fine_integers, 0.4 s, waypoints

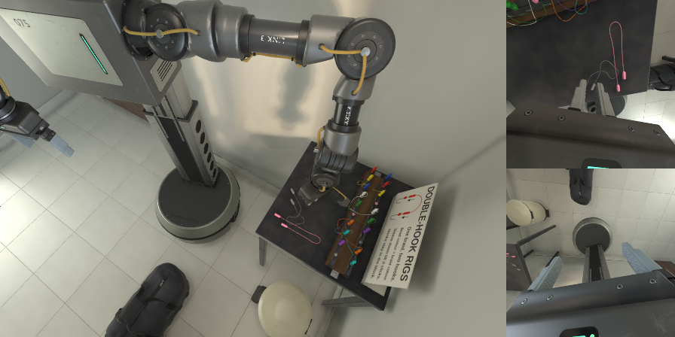R 313 -47 1188, 0 0 -100, 0 -100 0, 110. L 165 649 897, 0 -1 -100, 72 -69 1, 18. Base. Camera 524 557 1689, -47 -15 -87, -25 97 -3
31307,-4728,118834,31414,-14,9,11000,16526,64903,89703,28754,12332,-126,1762,0,0,0

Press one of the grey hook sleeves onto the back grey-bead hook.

31322,-4715,118802,31416,-15,5,11000,14861,60144,87583,26999,9997,-6978,1762,1,6,0
